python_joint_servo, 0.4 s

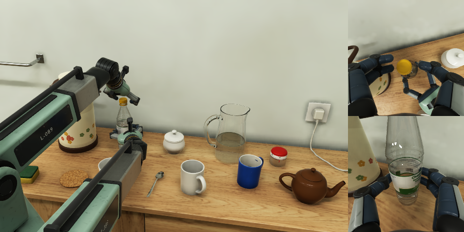R joints -41 75 239 94 -24 -10, 622 470 85, 39 90 -21, 92 -40 0, 53, tips 0 -35 144, 12 35 146, -12 35 146. L joints 24 99 88 -11 -59 90, 635 478 214, 53 41 -74, 43 -88 -19, 46, tips 0 32 130, 12 -31 131, -12 -31 131. Torso joints 583. Camera -32 -554 779, 59 66 -46, 75 -66 2
right.servo_j([-0.724, 1.302, 0.239, 1.641, -0.426, -0.174])
right.gripper.move(0.053)
right.move_thumb(0.000, -0.035, 0.144)
right.move_index(0.012, 0.035, 0.146)
right.move_middle(-0.012, 0.035, 0.146)
left.servo_j([0.423, 1.735, 0.088, -0.192, -1.025, 1.565])
left.gripper.move(0.046)
left.move_thumb(0.000, 0.032, 0.130)
left.move_index(0.012, -0.031, 0.131)
left.move_middle(-0.012, -0.031, 0.131)
torso.move(0.583)

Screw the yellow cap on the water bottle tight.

right.gripper.move(0.038)
right.move_thumb(0.000, -0.003, 0.134)
right.move_index(0.012, 0.008, 0.139)
right.move_middle(-0.012, 0.008, 0.139)
left.servo_j([0.416, 1.790, 0.121, -0.218, -1.206, 1.837])
left.move_thumb(0.000, 0.033, 0.130)
left.move_middle(-0.012, -0.032, 0.131)
